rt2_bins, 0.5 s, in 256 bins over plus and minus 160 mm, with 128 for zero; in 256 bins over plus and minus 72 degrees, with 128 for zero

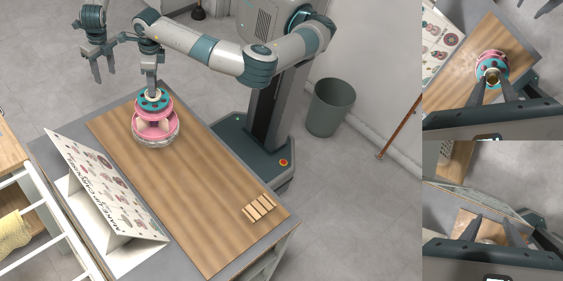R 687 -210 140, 0 0 -100, -96 -26 0, 60. L 625 31 233, 1 0 -100, -61 -79 0, 40. Base. Camera 1101 863 1175, -42 -45 -79, -78 62 6

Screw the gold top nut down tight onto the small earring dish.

0 128 128 128 128 128 128 135 128 128 128 128 128 234 176 128 128 128
